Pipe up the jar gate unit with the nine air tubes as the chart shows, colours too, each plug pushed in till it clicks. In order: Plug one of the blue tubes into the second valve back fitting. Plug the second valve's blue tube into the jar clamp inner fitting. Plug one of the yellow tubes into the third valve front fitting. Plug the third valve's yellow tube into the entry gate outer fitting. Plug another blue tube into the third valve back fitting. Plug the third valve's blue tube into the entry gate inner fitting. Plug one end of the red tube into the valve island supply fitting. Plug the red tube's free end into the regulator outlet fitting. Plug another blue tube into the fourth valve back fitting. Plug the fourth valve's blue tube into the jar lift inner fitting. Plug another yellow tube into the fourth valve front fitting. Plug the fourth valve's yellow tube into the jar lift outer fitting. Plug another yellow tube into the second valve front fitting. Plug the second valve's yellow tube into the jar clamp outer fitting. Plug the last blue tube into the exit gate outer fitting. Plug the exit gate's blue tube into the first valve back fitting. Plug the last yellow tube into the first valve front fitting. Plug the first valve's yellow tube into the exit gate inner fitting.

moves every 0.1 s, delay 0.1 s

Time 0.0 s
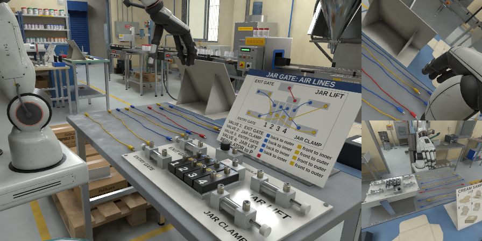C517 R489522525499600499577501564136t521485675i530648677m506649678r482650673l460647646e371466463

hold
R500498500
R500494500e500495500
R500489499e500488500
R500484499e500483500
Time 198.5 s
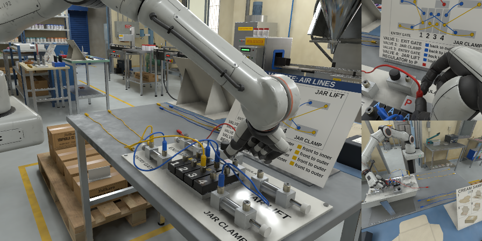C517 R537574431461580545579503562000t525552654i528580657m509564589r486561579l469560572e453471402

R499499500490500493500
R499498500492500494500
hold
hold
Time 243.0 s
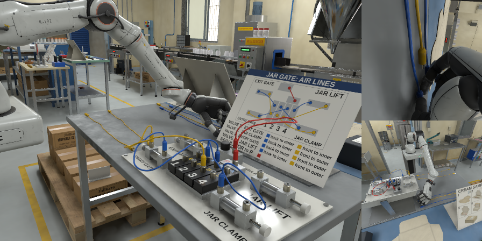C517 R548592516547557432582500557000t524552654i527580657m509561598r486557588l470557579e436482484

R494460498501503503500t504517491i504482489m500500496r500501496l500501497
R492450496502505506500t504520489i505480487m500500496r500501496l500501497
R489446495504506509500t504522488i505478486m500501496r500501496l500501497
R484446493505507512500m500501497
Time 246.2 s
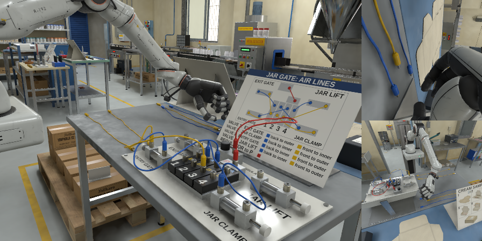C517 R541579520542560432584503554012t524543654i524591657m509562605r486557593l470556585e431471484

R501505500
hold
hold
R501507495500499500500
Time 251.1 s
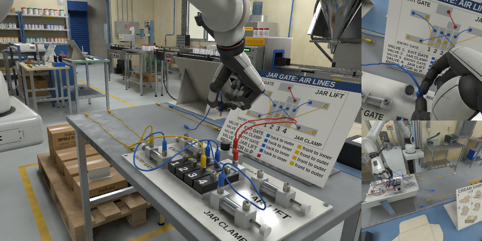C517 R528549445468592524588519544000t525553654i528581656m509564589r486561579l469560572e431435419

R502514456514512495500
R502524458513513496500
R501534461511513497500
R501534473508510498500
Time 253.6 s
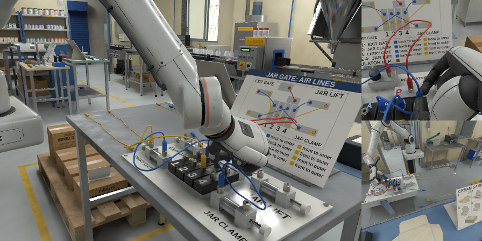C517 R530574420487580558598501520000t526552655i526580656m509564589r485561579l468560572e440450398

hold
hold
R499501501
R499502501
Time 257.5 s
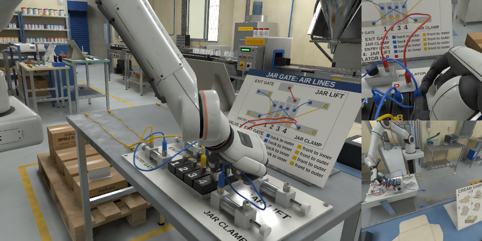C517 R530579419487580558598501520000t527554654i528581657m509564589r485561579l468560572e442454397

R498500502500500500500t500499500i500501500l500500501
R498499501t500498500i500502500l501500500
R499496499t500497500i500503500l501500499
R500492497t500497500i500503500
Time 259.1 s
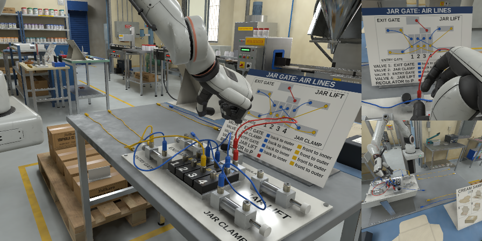C517 R525551446488584553598501520011t525544655i525590657m509562605r486558594l470555585e425431413

R487503552498500499500
R487504551498500499500
R487506552498500499500
R487510550498500499500
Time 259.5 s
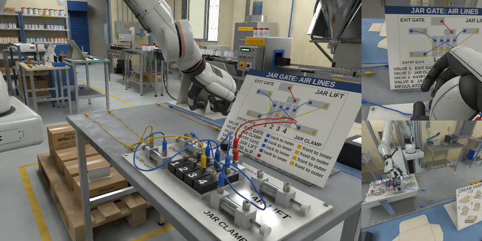C517 R520553468489586550598500520011t525544655i525590657m509562605r486558594l470556585e422428424

R488516548498499499500
R489522545498500499500
R490530540498500499500
R491535536
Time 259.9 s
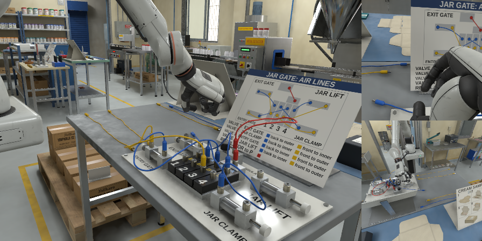C517 R516562489489588547598501521011t525544655i525590657m509562605r486558594l470556585e423429433

R492540532499500499500
R493541527
R495535521
R497526514500501498500
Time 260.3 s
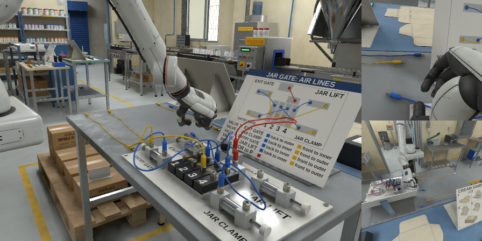C517 R512580503489589545598501522011t525544655i525590657m509562605r486558594l470556585e432438443

R498514507
hold
hold
R500499499500500500500
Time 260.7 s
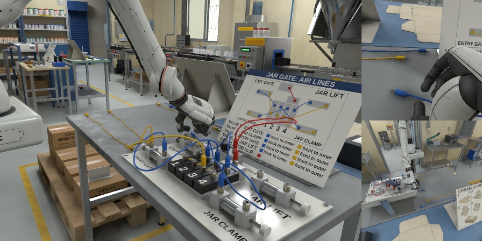C517 R512585505490589544598500521011t525544655i525590657m509562605r486558594l470556585e435442447

hold
hold
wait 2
R500499499
R500499498
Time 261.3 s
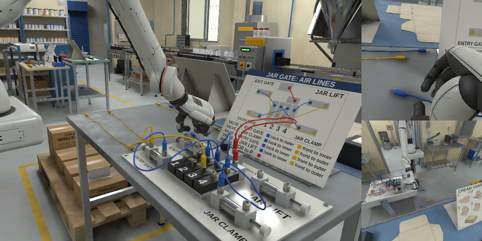C517 R512585505490589544598500521011t525544655i525590657m509562605r486558594l470556585e435442447

hold
hold
hold
R500504512500499500500
R500508523
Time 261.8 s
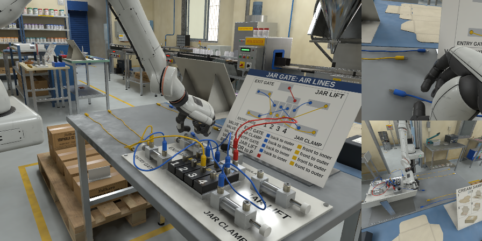C517 R512585505490589544598500521011t525544655i525590657m509562605r486558594l470556585e435442447

R500511528499498500500
R500509526500498500500
R499510519500499500500
R499512511
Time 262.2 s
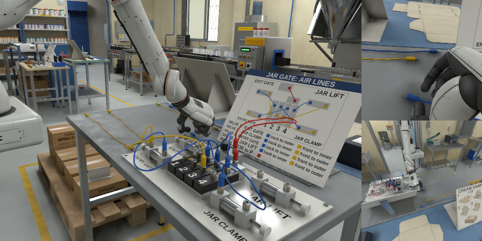C517 R513589516488589544597501524011t525544655i525590657m509562605r486558594l470556585e437448453

R500510505
R500507501
R500504499
R499503499
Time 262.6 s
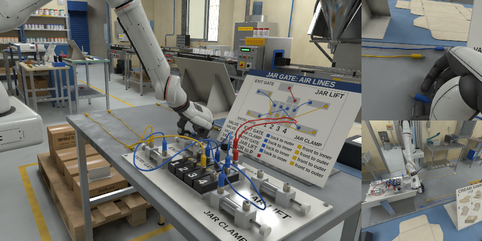C517 R513594519488589543597501524011t525544655i525590657m509562605r486558594l470556585e439451455

hold
Rt499500500
hold
R499501499
Rt499502500i500497500
Rt499505500i500495500
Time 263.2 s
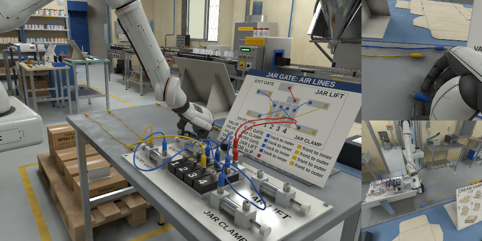C517 R513595519489589544597501524010t525544655i525590656m509562605r486558594l470556585e439452456

R499500499
Ri501495500
Rt500502500i501495500
Rt500502500i501495500
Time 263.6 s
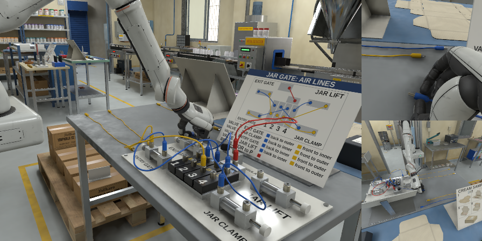C517 R513595519489589543597501524003t525549654i526584657m509562605r486558594l470556585e439452456

Rt499503500i500495500
Rt500503500i499500500
Rt500507497i501493496m500500498r500500498l500500498
Rt502515492i503485491m500499495r500500496l500500496
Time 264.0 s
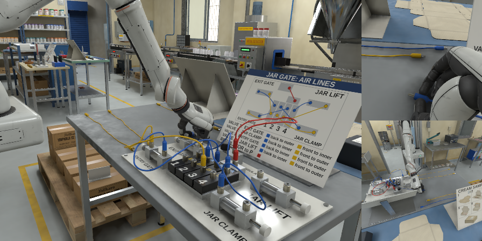C517 R513595519489589543597501524000t525551655i526581657m509562605r486558594l470556585e439452456

Rt502517491i504481489r500500496l501500496
R500495498t502513493i503486492m500500495r500500496l501501496
R500489496t501510496i502490495m500500495r500500496l501501496
R501477493499500499500t501509496i502491496r500501496
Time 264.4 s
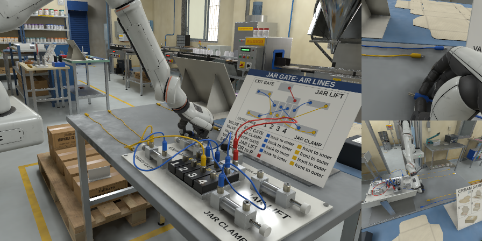C517 R513594519489589543597501524000t525552654i526579656m509561599r486558588l470556580e439452455

R501466489498501498500m500500496r500501496l500501497
R502457485495501496500t501510495i502489495m500500496r500501496l500501497
R502452482492501495500t501513494i502487493m500500496r499501496l500501497
R503450480490501495500t501515492i502485491m500501496r499501496l500501497
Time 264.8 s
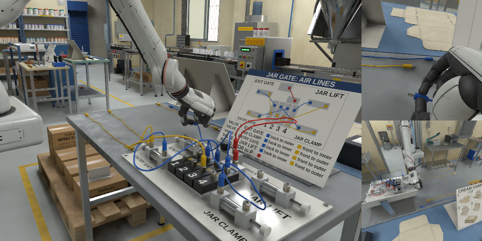C517 R515576512495593537597497522000t525552654i527579656m509561593r486559583l470558575e429438450

R503452477489502496500t502518491i503483490r499501497
R503454474488503496500t502520490i504481489m500502498r500502498l500501498
R503457472487503496500t503522488i505479487m500502498
R504459470485504496500r500502499
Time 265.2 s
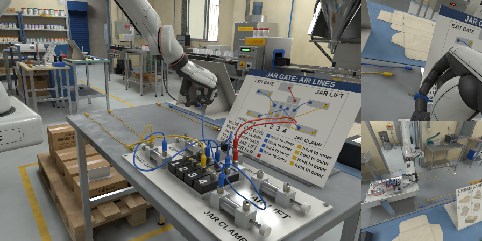C517 R517556499502598521598494519000t525552654i526578656m509564589r486560580l469559572e415426444

R504462469484505496500t503523488i505478487
R504464467484505497500
R505463465484506497500
R507465464484507498500
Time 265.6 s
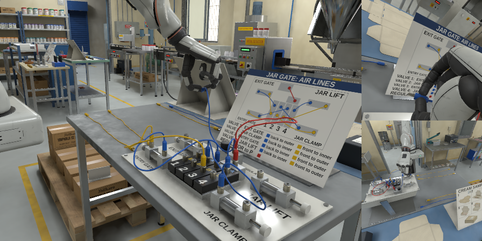C517 R519542486507600502599492513000t525552655i526578657m509564589r486561579l469559572e407421440

R509467463483508499500
R511472462483509500500
R513477462483510500500
R515483462483510501500
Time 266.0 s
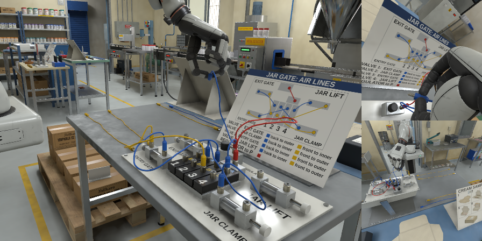C517 R523528468507597478600493502000t525552655i526578657m509564589r486561579l469559572e402419438

R518489462483510502500
R520494462484510503500
R520499463484511503500
R521502464484511503500
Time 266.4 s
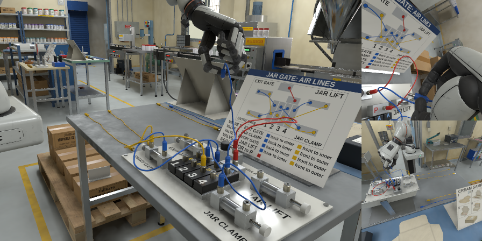C517 R530524450498590456599496488000t525552655i526578657m509564589r486561579l469559572e409422441

R522506464484510504500
R522511465484510505500
R521516466484510505500
R520522466484510505500
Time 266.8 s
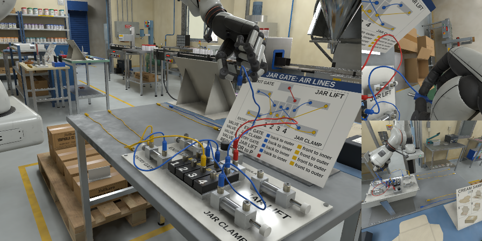C517 R539527434483577439596499473000t525552655i526578657m509564589r486561579l469559572e425432445

R519528469485510505500
R517535473486509505500
R514541477486507506500
R511544481487506506500
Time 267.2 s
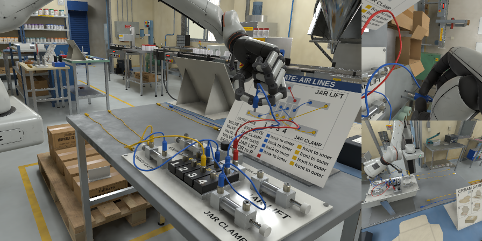C517 R546539421467562429591501459000t525552655i526578657m509564589r486561579l469559572e442452448

R509544485488505504500
R506542488490504503500
R504535491493502502500
R503524493496501500500
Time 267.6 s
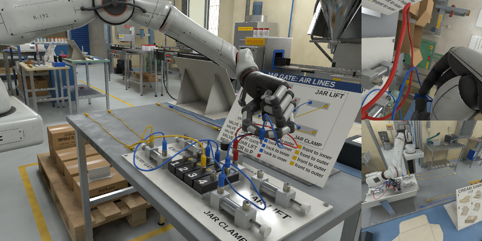C517 R549557414456547424587501451000t525552655i526578657m509564589r486561579l469559572e455479450

R501511497
Rt503522488i504480488
Rt502520489
Rt502516492i503484491m500500499r499501498l500501499
